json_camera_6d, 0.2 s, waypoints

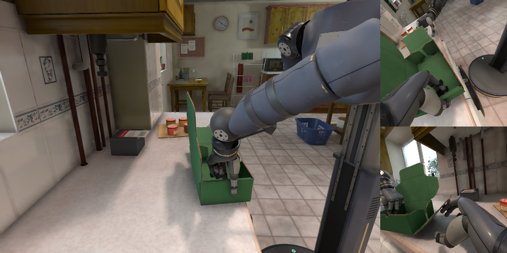R 117 51 881, -20 76 -62, -90 -38 -19, 47, tips 15 16 124, 24 79 125, 6 77 125, -10 41 66, -22 39 60. L 115 168 591, 16 97 15, 10 14 -99, 4, tips 15 -30 124, 25 -49 124, 5 -50 122, -10 -43 56, -22 -42 51. Base. Camera 1305, -1 -95 -32
{"right": {"position": [0.117, 0.051, 0.881], "rotation": [0.381, -0.520, -0.764, -0.904, -0.384, -0.189], "gripper": 0.047, "thumb": [0.015, 0.016, 0.124], "index": [0.024, 0.079, 0.125], "middle": [0.006, 0.077, 0.125], "ring": [-0.010, 0.041, 0.066], "little": [-0.022, 0.039, 0.060]}, "left": {"position": [0.115, 0.168, 0.591], "rotation": [0.981, -0.178, 0.075, 0.100, 0.140, -0.985], "gripper": 0.004, "thumb": [0.015, -0.030, 0.124], "index": [0.025, -0.049, 0.124], "middle": [0.005, -0.050, 0.122], "ring": [-0.010, -0.043, 0.056], "little": [-0.022, -0.042, 0.051]}, "base": [0.000, 0.000, 0.000]}

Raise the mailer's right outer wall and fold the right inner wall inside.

{"right": {"position": [0.117, 0.041, 0.866], "rotation": [0.428, -0.476, -0.768, -0.876, -0.427, -0.223], "gripper": 0.046, "thumb": [0.015, 0.016, 0.124], "index": [0.024, 0.078, 0.125], "middle": [0.006, 0.077, 0.125], "ring": [-0.010, 0.041, 0.066], "little": [-0.021, 0.039, 0.060]}, "left": {"position": [0.115, 0.172, 0.590], "rotation": [0.981, -0.180, 0.073, 0.098, 0.133, -0.986], "gripper": 0.000, "thumb": [0.017, -0.062, 0.111], "index": [0.021, -0.041, 0.120], "middle": [0.005, -0.036, 0.115], "ring": [-0.010, -0.043, 0.057], "little": [-0.022, -0.042, 0.051]}, "base": [0.000, 0.000, 0.000]}
